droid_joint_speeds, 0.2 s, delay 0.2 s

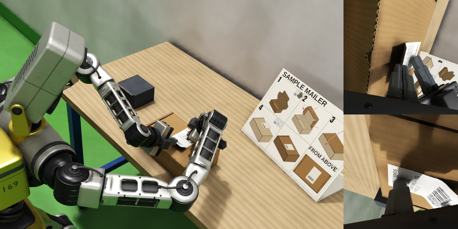R joints 78 40 -67 74 -76 75 -87, 570 -148 101, 15 61 -78, -86 -31 -40, 0. L joints 109 -17 -110 84 -122 82 21, 486 -146 112, 81 3 -59, 59 2 81, 0. Torso joints 348. Base. Camera -296 -928 1125, 54 56 -63, 76 -65 8

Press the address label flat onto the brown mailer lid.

[0.00, 0.00, 0.00, -0.01, 0.00, 0.01, -0.01, 1.00, 0.00, 0.00, 0.02, 0.00, 0.02, 0.00, 0.00, 0.86, 0.000, 0.000, 0.000, 0.00]
